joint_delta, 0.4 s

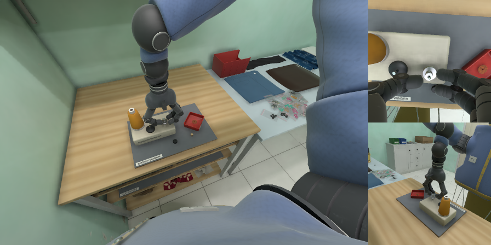R joints 124 22 -113 134 -62 16 -79, 516 -26 86, 1 0 -100, 14 -99 0, 21, tips 0 -23 159, 15 21 160, -15 20 160. Torso joints 516. Camera 130 -21 546, 61 -14 -78, -23 -97 0

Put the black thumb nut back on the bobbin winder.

R507503506499497511499504t500498500i500502500m500503500
